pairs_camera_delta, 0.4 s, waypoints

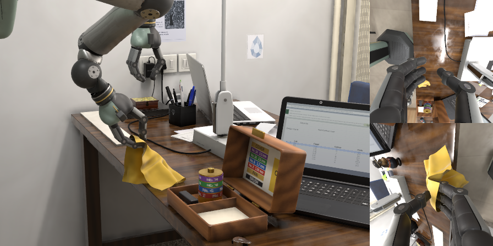R -123 43 1523, 54 72 43, -75 65 -16, 0, tips 0 -8 144, 23 7 146, 0 9 146, -23 8 146. L -118 -146 1725, 0 97 25, 92 -9 37, 22, tips 0 21 145, 23 -19 147, 0 -19 146, -23 -19 146. Base. Camera 529, 0 -97 -24

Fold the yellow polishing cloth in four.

R: position x=+22 y=-69 z=-15 rotation rx=-5.8 ry=-2.9 rz=+12.1 thumb thumb_x=+0 thumb_y=+1 thumb_z=+0 index index_x=+0 index_y=-1 index_z=+0 middle middle_x=+0 middle_y=-2 middle_z=-1 ring ring_x=+0 ring_y=+1 ring_z=+0 | L: position x=+0 y=+0 z=+1 grip=-1 thumb thumb_x=+0 thumb_y=+0 thumb_z=+0 index index_x=+0 index_y=+0 index_z=+0 middle middle_x=+0 middle_y=-1 middle_z=+0 ring ring_x=+0 ring_y=+0 ring_z=+0 | base forward=+0 left=+0 turn_left=+0.0
